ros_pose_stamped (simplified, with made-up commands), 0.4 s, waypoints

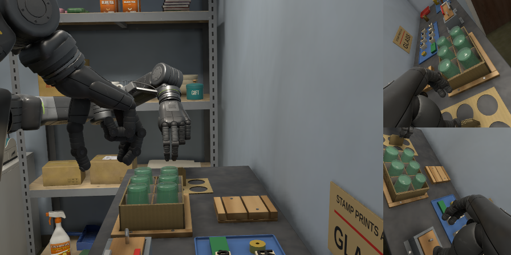R 437 -246 194, 0 0 -100, 81 59 0, 47, tips 15 16 124, 24 78 126, 6 78 126, -10 40 66, -21 39 60. L 513 178 100, 0 -4 -100, -18 98 -4, 47, tips 15 -16 124, 24 -77 125, 6 -78 125, -10 -40 66, -22 -39 60. Base. Camera 552 -802 328, 2 99 -16, 100 -3 -2
right_pose: {position: {x: 0.4366, y: -0.2464, z: 0.1945}, orientation: {x: -0.455, y: -0.890, z: -0.001, w: 0.001}}
right_gripper: {position: 0.0470}
right_thumb: {thumb_x: 0.0152, thumb_y: 0.0158, thumb_z: 0.1244}
right_index: {index_x: 0.0242, index_y: 0.0776, index_z: 0.1257}
right_middle: {middle_x: 0.0063, middle_y: 0.0780, middle_z: 0.1259}
right_ring: {ring_x: -0.0101, ring_y: 0.0402, ring_z: 0.0660}
right_little: {little_x: -0.0211, little_y: 0.0391, little_z: 0.0596}
left_pose: {position: {x: 0.5126, y: 0.1778, z: 0.1000}, orientation: {x: 0.091, y: -0.996, z: 0.021, w: 0.003}}
left_gripper: {position: 0.0465}
left_thumb: {thumb_x: 0.0150, thumb_y: -0.0159, thumb_z: 0.1244}
left_index: {index_x: 0.0239, index_y: -0.0772, index_z: 0.1252}
left_middle: {middle_x: 0.0064, middle_y: -0.0776, middle_z: 0.1255}
left_ring: {ring_x: -0.0099, ring_y: -0.0404, ring_z: 0.0658}
left_little: {little_x: -0.0216, little_y: -0.0394, little_z: 0.0597}
base: {forward: 0.0000, left: 0.0000, turn_left: 0.000}

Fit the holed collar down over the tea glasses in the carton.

right_pose: {position: {x: 0.4368, y: -0.2464, z: 0.1944}, orientation: {x: -0.454, y: -0.891, z: -0.002, w: 0.001}}
right_gripper: {position: 0.0471}
right_thumb: {thumb_x: 0.0153, thumb_y: 0.0157, thumb_z: 0.1244}
right_index: {index_x: 0.0241, index_y: 0.0777, index_z: 0.1257}
right_middle: {middle_x: 0.0063, middle_y: 0.0782, middle_z: 0.1258}
right_ring: {ring_x: -0.0102, ring_y: 0.0405, ring_z: 0.0653}
right_little: {little_x: -0.0212, little_y: 0.0391, little_z: 0.0595}
left_pose: {position: {x: 0.5241, y: 0.2002, z: 0.0781}, orientation: {x: 0.026, y: -0.999, z: 0.025, w: -0.001}}
left_thumb: {thumb_x: 0.0151, thumb_y: -0.0156, thumb_z: 0.1244}
left_index: {index_x: 0.0239, index_y: -0.0769, index_z: 0.1252}
left_middle: {middle_x: 0.0063, middle_y: -0.0777, middle_z: 0.1255}
left_ring: {ring_x: -0.0099, ring_y: -0.0404, ring_z: 0.0659}
left_little: {little_x: -0.0214, little_y: -0.0392, little_z: 0.0598}
base: {forward: 0.0000, left: -0.0002, turn_left: 0.000}
